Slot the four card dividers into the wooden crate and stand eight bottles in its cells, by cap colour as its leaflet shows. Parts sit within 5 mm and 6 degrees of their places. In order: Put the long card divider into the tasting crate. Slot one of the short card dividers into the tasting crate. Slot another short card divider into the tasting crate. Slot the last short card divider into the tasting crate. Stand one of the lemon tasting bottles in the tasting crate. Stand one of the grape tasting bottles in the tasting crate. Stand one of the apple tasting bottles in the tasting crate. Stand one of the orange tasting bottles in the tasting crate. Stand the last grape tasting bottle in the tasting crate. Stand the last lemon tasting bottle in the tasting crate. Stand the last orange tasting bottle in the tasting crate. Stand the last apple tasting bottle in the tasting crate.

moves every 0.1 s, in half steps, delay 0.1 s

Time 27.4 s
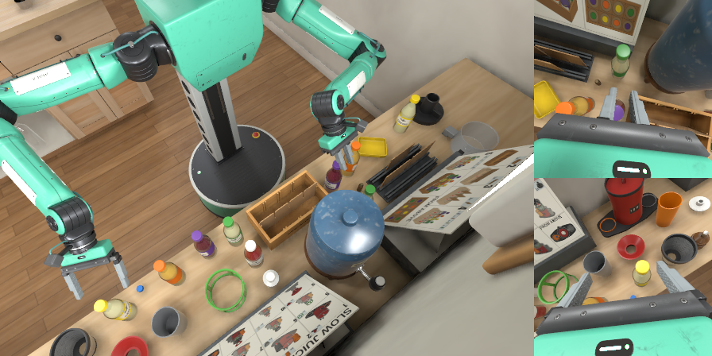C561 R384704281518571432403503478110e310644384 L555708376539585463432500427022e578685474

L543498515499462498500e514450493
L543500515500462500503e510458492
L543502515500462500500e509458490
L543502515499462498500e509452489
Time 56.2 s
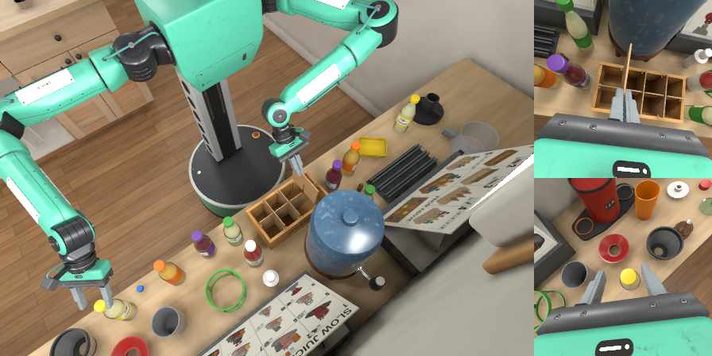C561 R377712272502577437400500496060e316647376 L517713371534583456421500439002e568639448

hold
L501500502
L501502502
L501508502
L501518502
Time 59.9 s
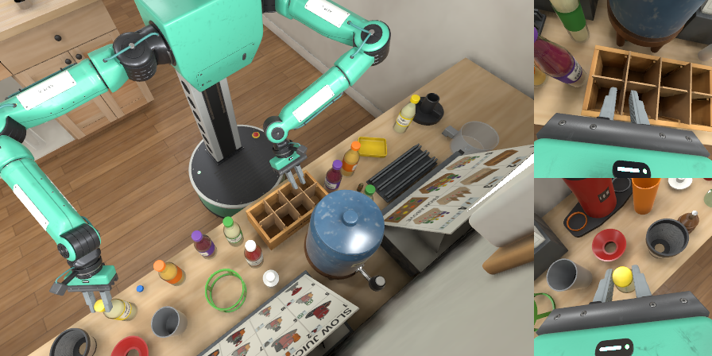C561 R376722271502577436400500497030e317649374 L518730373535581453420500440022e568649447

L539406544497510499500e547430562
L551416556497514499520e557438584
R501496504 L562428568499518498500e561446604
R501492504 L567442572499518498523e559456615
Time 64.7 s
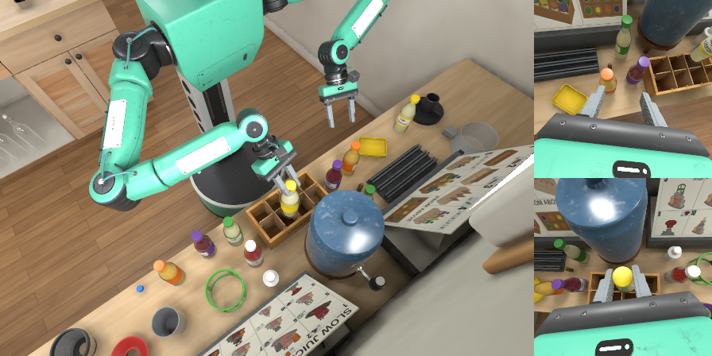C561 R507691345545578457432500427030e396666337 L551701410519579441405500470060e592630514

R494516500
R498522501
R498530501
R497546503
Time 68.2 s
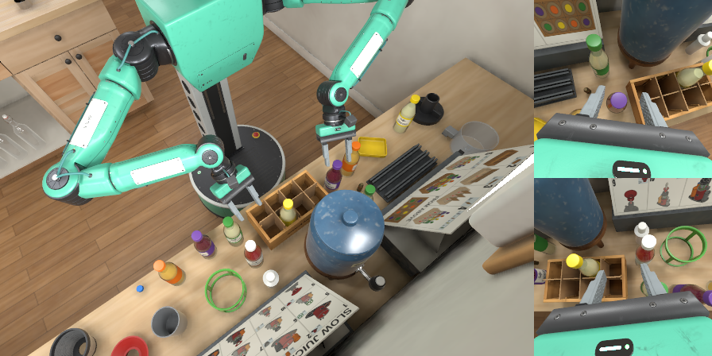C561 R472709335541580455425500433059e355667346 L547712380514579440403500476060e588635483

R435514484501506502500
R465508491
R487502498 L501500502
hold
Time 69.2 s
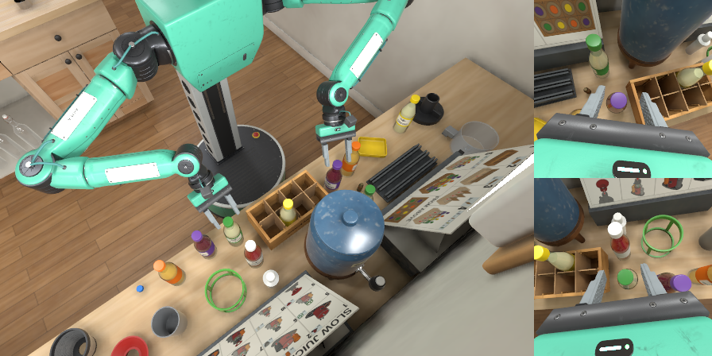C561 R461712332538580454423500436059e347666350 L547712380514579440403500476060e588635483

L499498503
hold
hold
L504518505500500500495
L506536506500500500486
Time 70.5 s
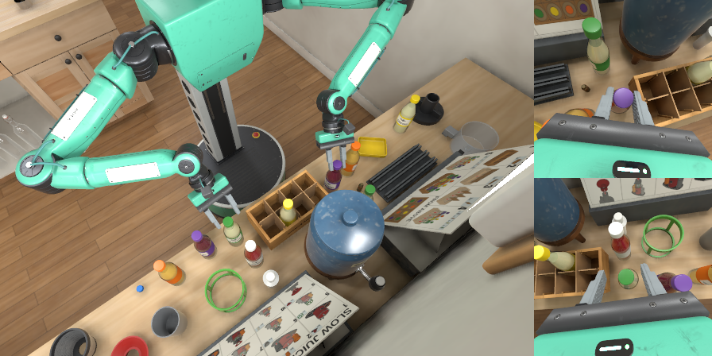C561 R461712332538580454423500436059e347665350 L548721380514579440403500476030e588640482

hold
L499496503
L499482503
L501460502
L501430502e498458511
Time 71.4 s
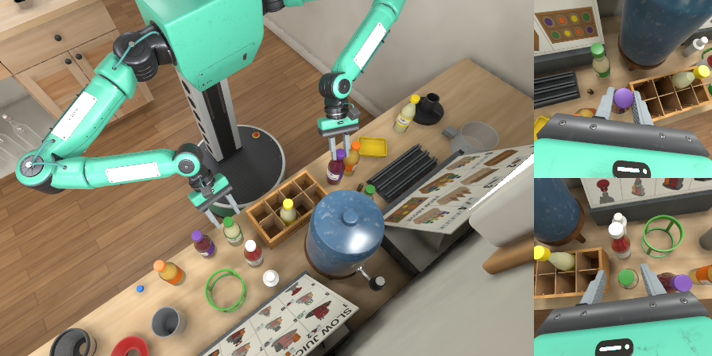C561 R461712332538580454423500436059e347665350 L547699380515579441403500476030e587626486

L461426461500492500500e470458449
L444458443500488500500e462474420
L438488437498486501500e455492406
L443506446500488500500e457502413
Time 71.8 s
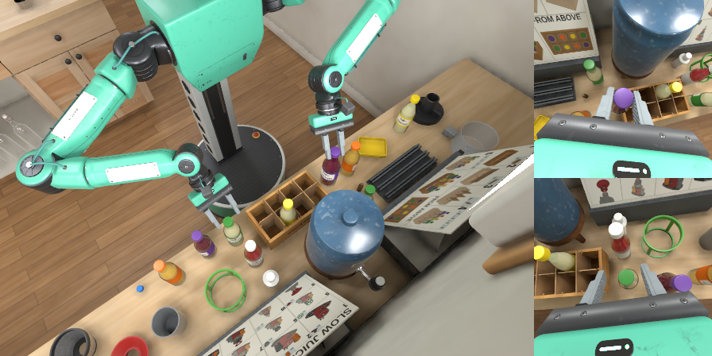C561 R461712332538580454423500436059e347666350 L537690369519579442405500468030e579620471

L460510463500492500500e468508437
L480506484e482506466
L494500500498498501500
hold
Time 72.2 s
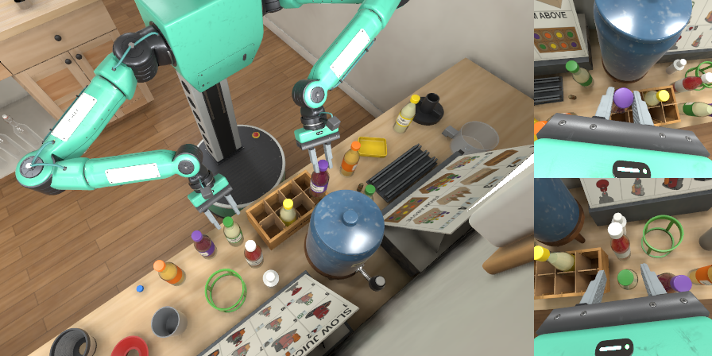C561 R461712332538580454423500436059e347666350 L532692363521580443407500464030e575621463

L499494504
L499496503
L496504501
L495514504
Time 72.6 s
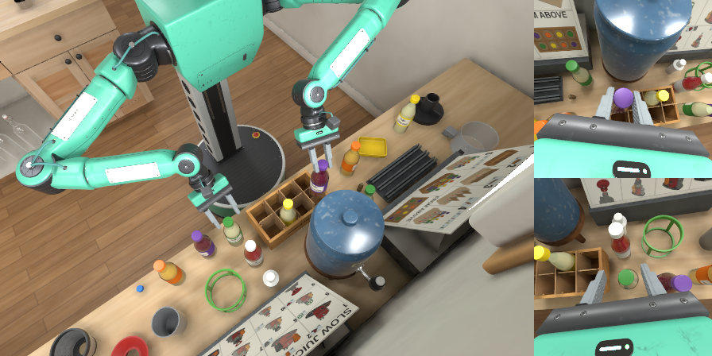C561 R461712332538580454423500436059e347666350 L531693363521580443407500464030e575621463

L498524505
L499534504
L499548504
L499562504e501536485
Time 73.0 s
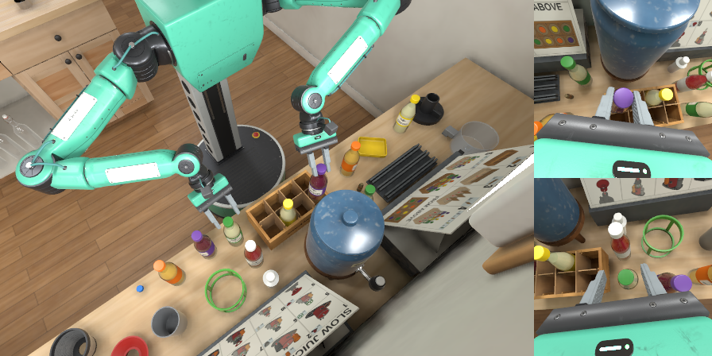C561 R461712332538580454423500436059e347666350 L531700363522579443407500464030e575626461

L499570504e500544483
L499566504e499542484
L498552505e500536489
L499534504e499526492
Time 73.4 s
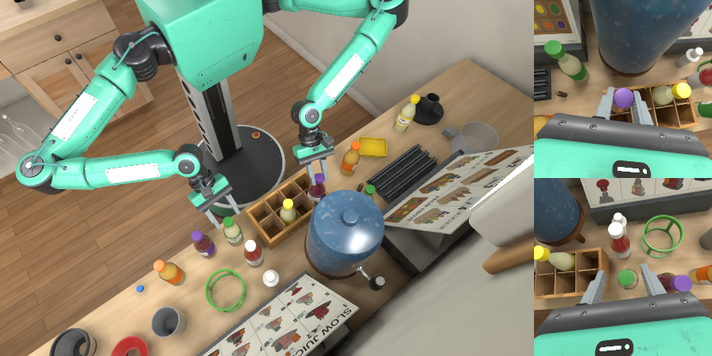C561 R461712332538580454423500436059e347666350 L531714363522579443407500464030e575634458

L498524505e501516496
L499518504e498512494
hold
L499500504
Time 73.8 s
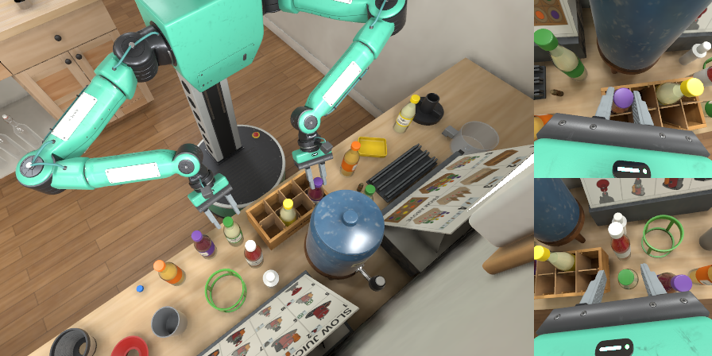C561 R461712332538580454423500436059e347666350 L531719363522579443407500464030e575637457

hold
hold
R500520500500500500496 L501502502500500500512
R500540500500500500487
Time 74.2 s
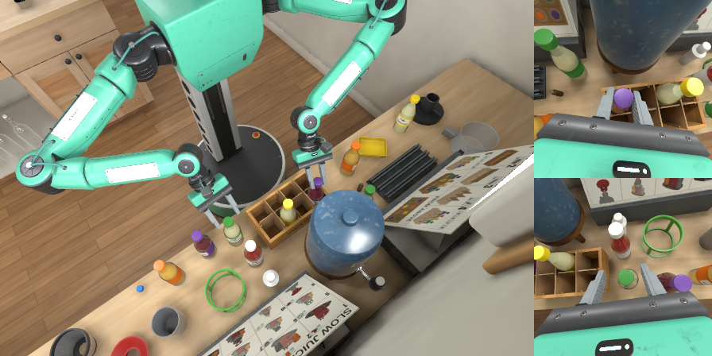C561 R461713332538580454423500436055e347666350 L531719363522579443407500464038e575637457

R500548500
R500538500500500500494 L501494502
R501522504 L501472504
R499506504500500500460 L505450507
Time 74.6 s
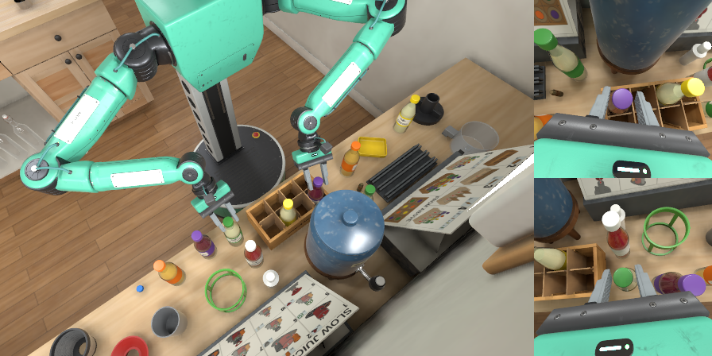C561 R461722331538580455423500436040e347669350 L531717363522579443407500464042e575636457

R499498504 L521434523e514456533
L540434543500498500506e527450558
L560454564e538468580
L573482576500496500515e545490592
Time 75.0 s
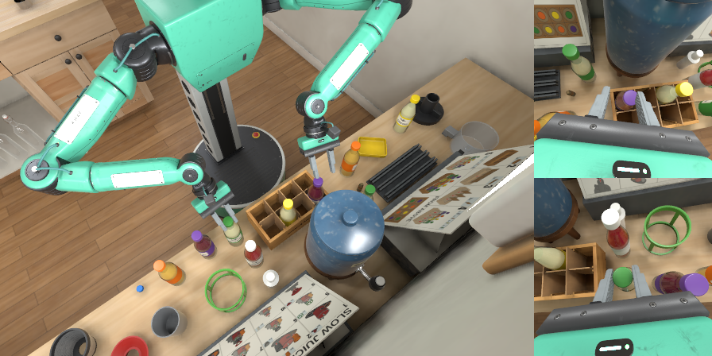C561 R461722331539580455423501436030e347669351 L538705371522579443407500464048e580628469

L579506581e544504597
R501494502 L577514581500496500500e537510595
R499478503 L575520582e534516598
R499456503 L572522579502496499500e529520596
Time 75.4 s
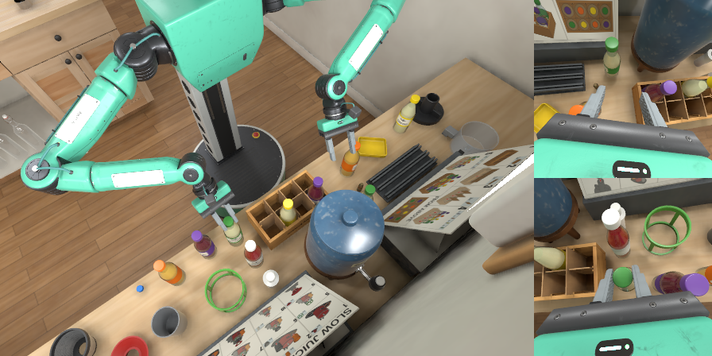C561 R461721331538581455423500436030e347669350 L554708387524579443408500461058e588630490

R501424502 L563522567e519516578
R501402504 L550518552e513514563
R505390507 L527508529e505506532
R512390517e524468483 L508502512
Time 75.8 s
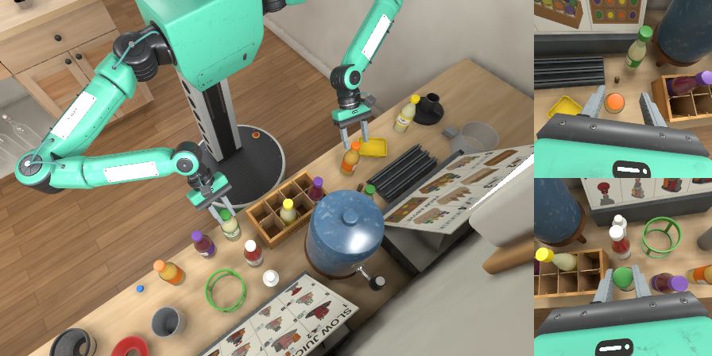C561 R461703332538581455423500436030e347663349 L564712398524579444408500460058e591632503

R531404534497498499500
R552420546
R578452549499496498500
R595480537500496500500
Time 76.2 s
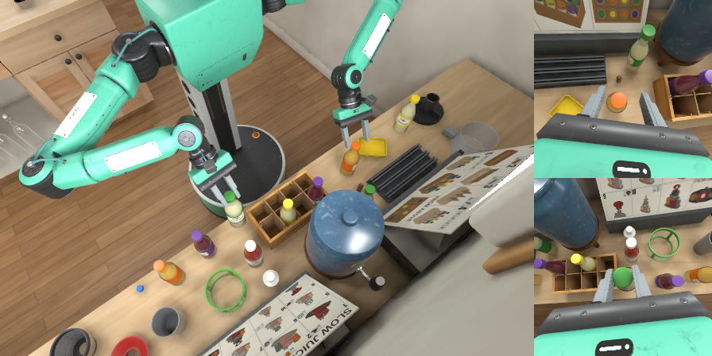C561 R471688340538581455424500435030e361660343 L564712398525579444408500460058e591632503

R601506509500496500500
R595518486500496500500
R573520472e568508489
R551512472
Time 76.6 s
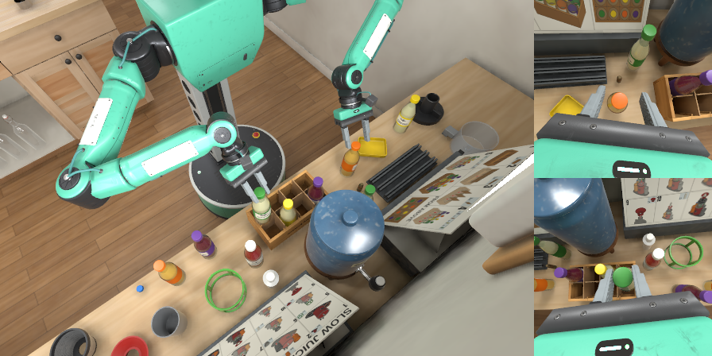C561 R490692338539581457426500433030e381664338 L565712398524579444408500460058e591632503

R526502483
R507500495
hold
hold
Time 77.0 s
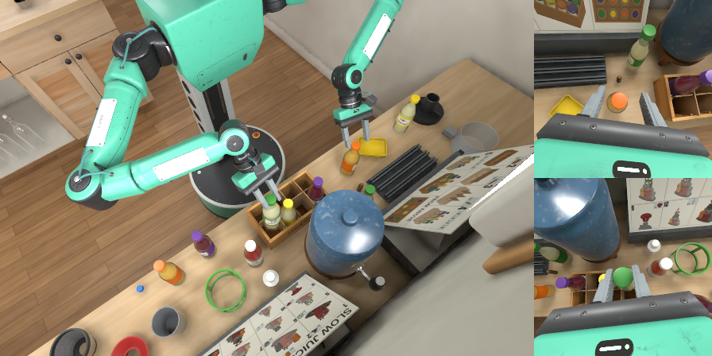C561 R494693336539581456426500433030e383664338 L564712398524579444408500460058e591632503

hold
hold
R498494501
R496494501
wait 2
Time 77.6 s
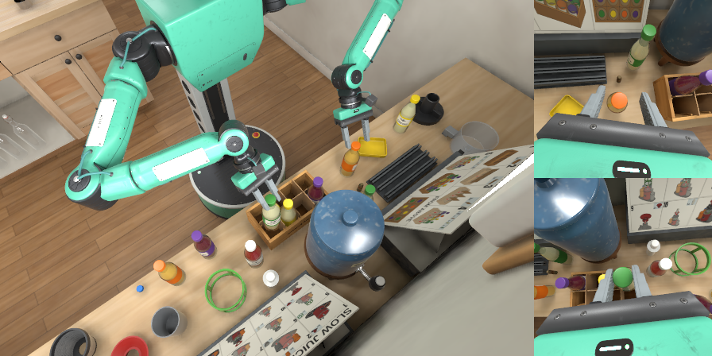C561 R494692335539581456426500433030e383664338 L564712398524579444408500460058e591632503

hold
R499504498
R499514496
R499524498
R498532501
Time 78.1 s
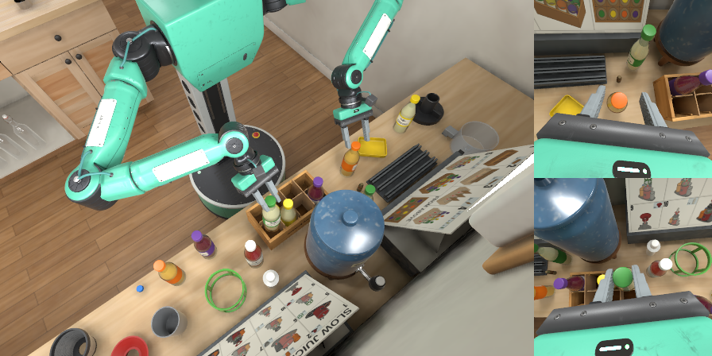C561 R494695335539581456426500433030e383666338 L564712398524579444408500460058e591632503

R499548503502500499500
R497562503
R497570503
R497568503
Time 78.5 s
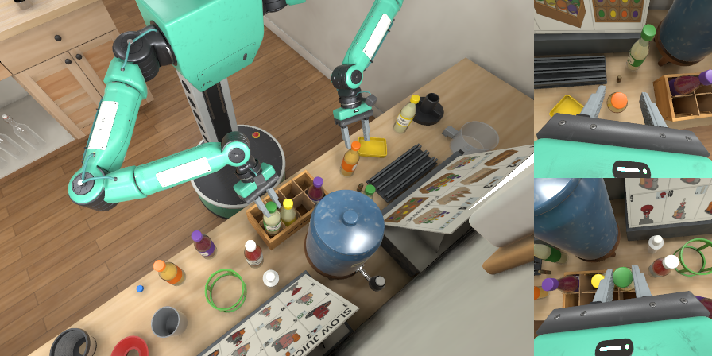C561 R494706335540581457426500433030e381672339 L564712398524579444408500460058e591632503

R499552504
R498538505
R499524503
R499518503e504504501
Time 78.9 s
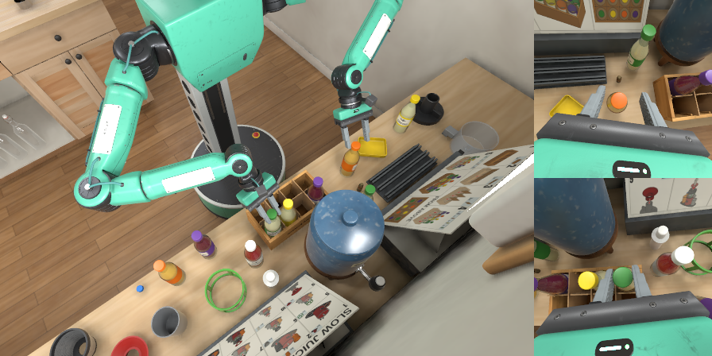C561 R494718335540581457426500433030e381676341 L564712398524579444408500460058e591632503

R499508503
hold
hold
R498500501500500500512 L502518506500500500496
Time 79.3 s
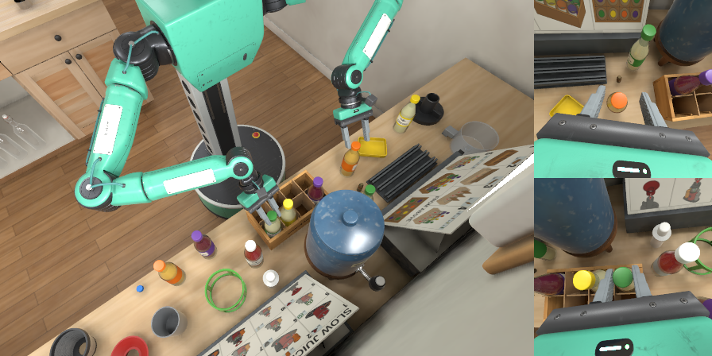C561 R494720335540581457426500433030e381676341 L564712398524579444408500460058e591632503

L505536507500500500487
L504546505
R499494503 L501538502498500501481
R499474503 L499522503
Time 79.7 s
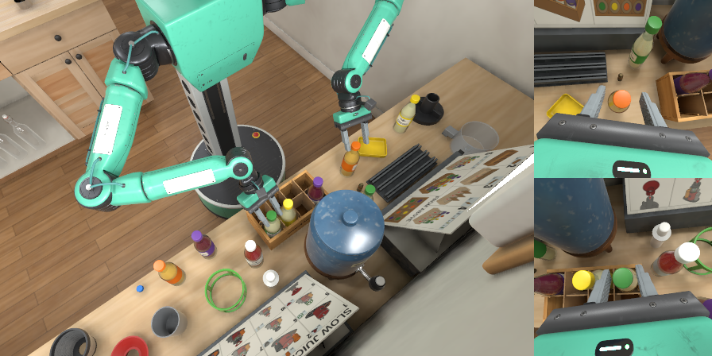C561 R494720335540581457426500433042e381676341 L565719399524579444408500460058e592638503

R494452502 L499506503500500500460
R473434497500504500500 L499498503500500500460
R447432489500506500503
R421450481500510500500
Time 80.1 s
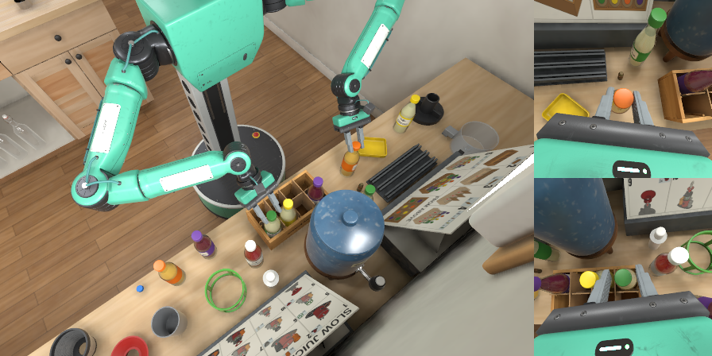C561 R491710334539581456425501434043e376671340 L565721399524579444408500460030e592639503

R403474477500512500508e415468517
R394494475498514501500
R394504475498514501507 L499496503
R394512475500514500500 L499480503e497482497
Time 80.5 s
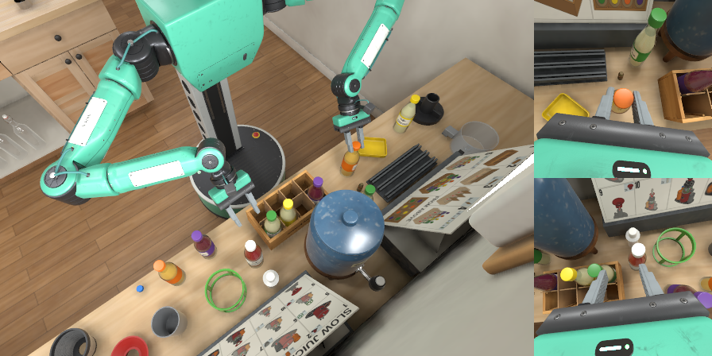C561 R471705329535581452419500441060e357666345 L565721399524579444408500460030e592639503

R394516475500512500500 L499456503
R392518476500512500500 L497424499
R397520477500514500500 L496402499e493452515
R413518482500512500500 L492390494e489442512
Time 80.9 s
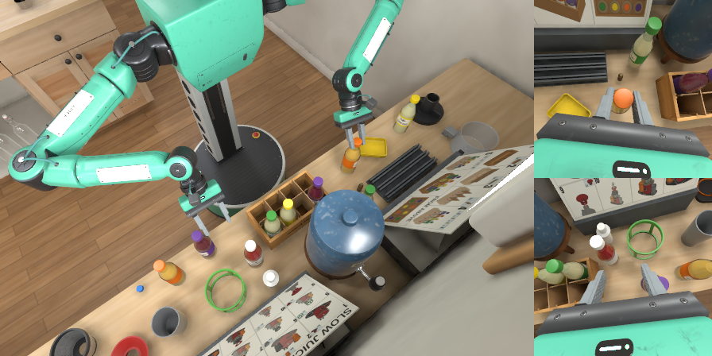C561 R449709323531581449414500448060e337660356 L565711399524580445408500460030e591631505

R436514486498508501500 L487388488e487442505
R466508493498504501500 L480390479499500498500e485444493
R487502498 L474394473499502498500e480442479
L462400463e477444466
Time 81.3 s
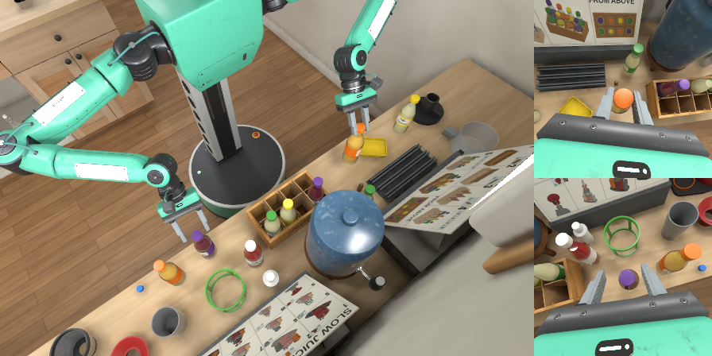C561 R438712320528580447412500453060e330657361 L561689396524580445408500460030e588618505

L453410455497504499500e475450454
L441422446e470454438
L435434440497504499500e467458429
L426448435500506500500e463466418
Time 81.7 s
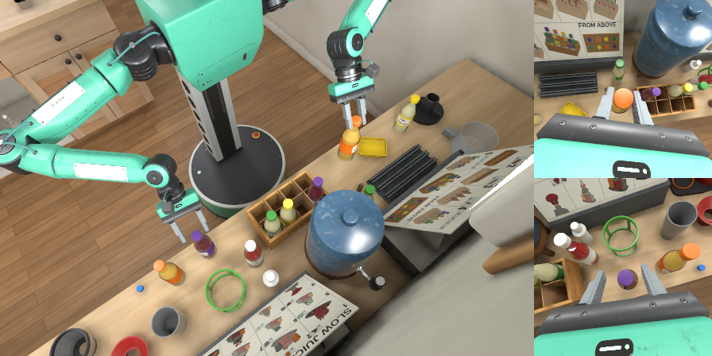C561 R437712320528580447412500453060e330658361 L551672385523580444407500463030e582608493

L423462431500506500500e459472413
L423474430498506501500e456480409
L421484430498506501500e454488410
L421494430500506500500e449496408
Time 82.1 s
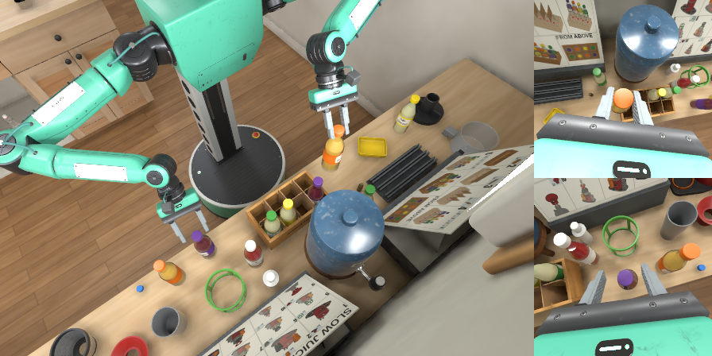C561 R437712320528580447412500453060e330657361 L535665370520580443406500467030e573603475

L423510431500506500500e449504410
L433538443e457520418
L449566458498504501500e469534430
L474590479e486546448
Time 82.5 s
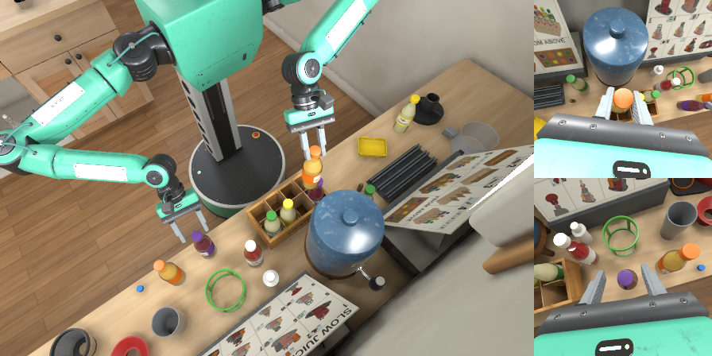C561 R437712320528580447412500453060e330658361 L520671356518580443405500470030e564606458

L492592496500502500500e498548463
L501582508e502544476
L501558508e502534482
L500528506e500520489
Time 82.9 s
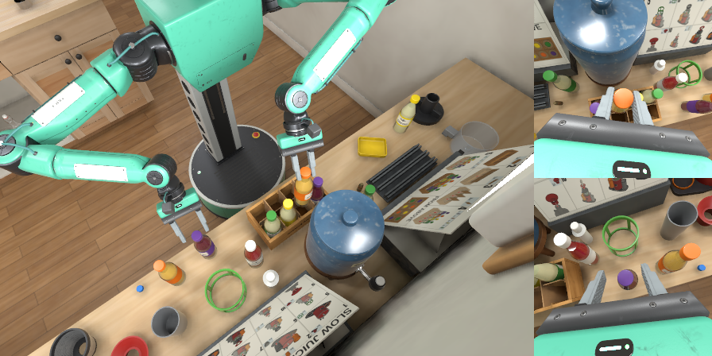C561 R438712320528580447412500453060e330658361 L518689354517580443404500471030e564615452

L499506504e501508496
Le499502498
hold
hold
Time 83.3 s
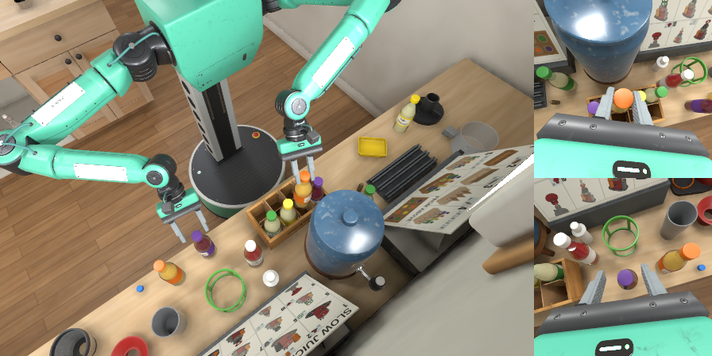C561 R437712320528580447412500453060e330657361 L518692354517580443404500471030e564615452

hold
R501498504 L502496506
hold
R502498506
L501496504
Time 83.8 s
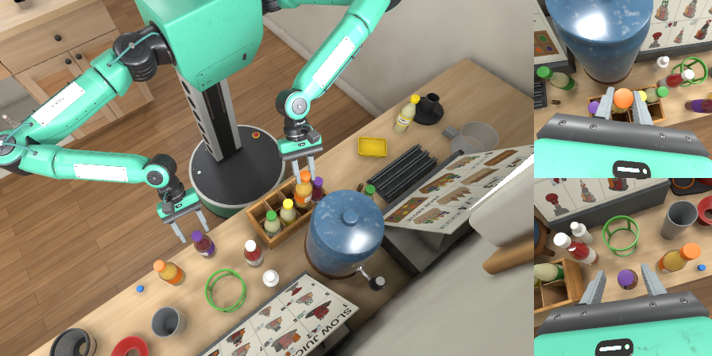C561 R438712320528580447412500453060e330658360 L519692354518580443404500471030e564615452

hold
R501496502
L499500504
L499510503
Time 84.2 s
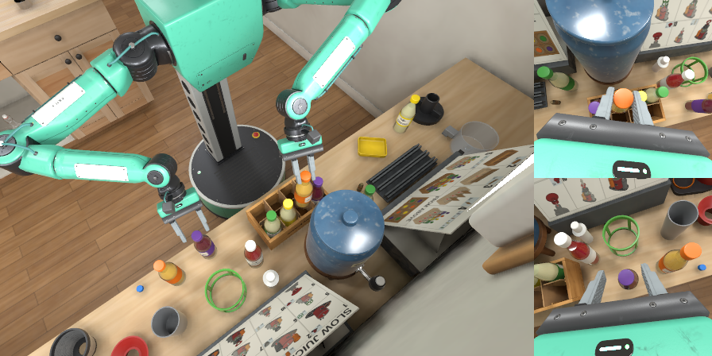C561 R438712321528580447412500453060e330658360 L519692354518580443404500471030e564616452

L499520503497500499500
L501528502
L499542504
L500556506e499534484
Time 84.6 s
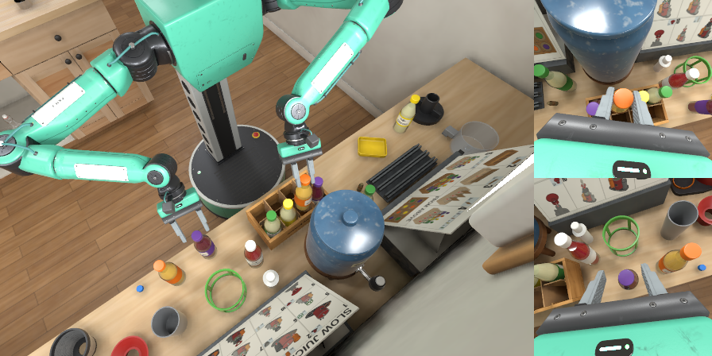C561 R438712320528580447412500453060e330658360 L519699353518580442404501471030e565620450

L500566506e498540482
L499568504e498544482
L499558504e499542484
L499542504e498530488
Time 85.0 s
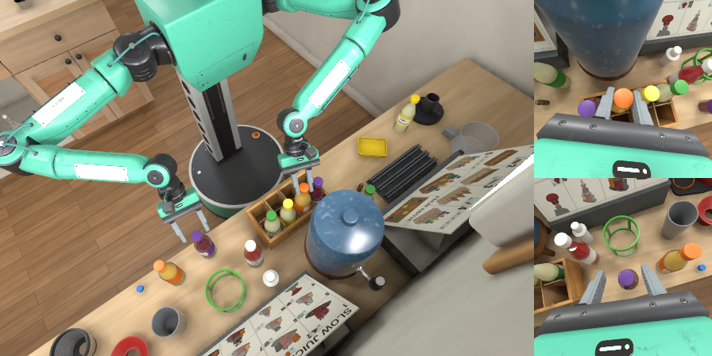C561 R438712320528580447412500453060e330658360 L519713354518580442404501471030e565629447

L499528504e497520491
L498520505
L499512504
hold
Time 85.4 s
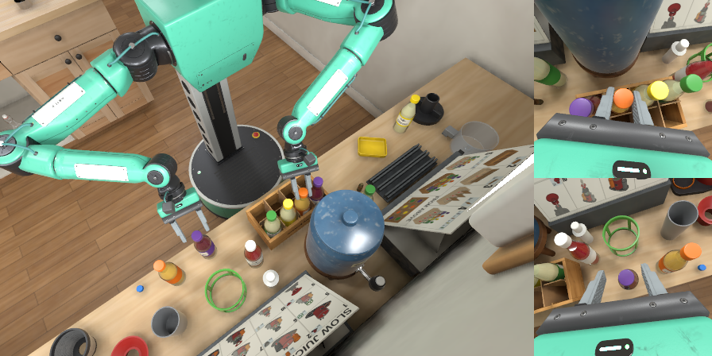C561 R438712321528580447412500453060e330658360 L519719354518580442404501471030e564632445

hold
R498520501500500500495 L501500504500500500512
R497540499500500500486
R498546501
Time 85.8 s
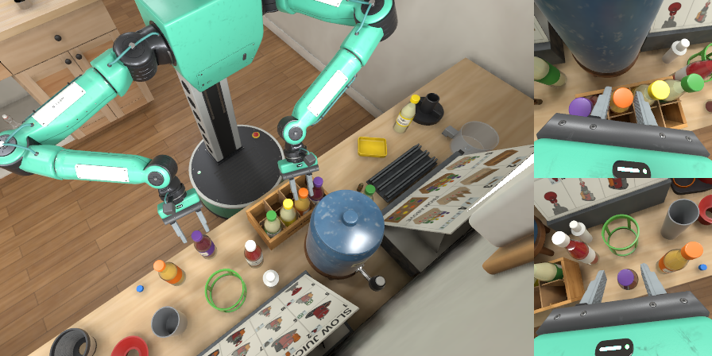C561 R437716320528580448412500453046e331659360 L519719354518580442404500471042e565632445

R499538503500500500494 L501496502
R499522503 L501474504
R499508503500500500460 L505448507
R501498504 L522426522500496500500e513448531
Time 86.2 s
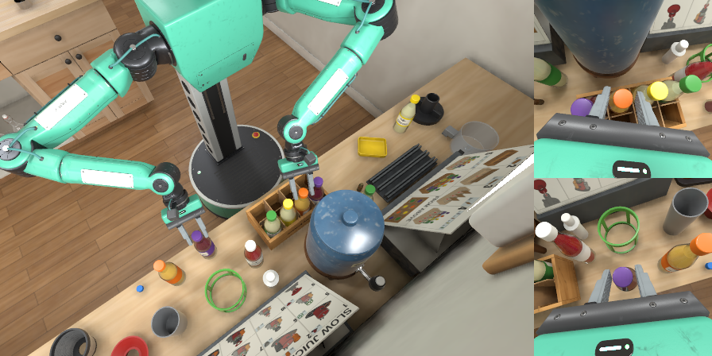C561 R437722320528580448412500453030e331660360 L519714354518580442404500471042e565629447

L540420537500492500500e523442549
L561430555500488500500e538452567
L576450567500486500500e545468575
L585468574500486500500e548478583
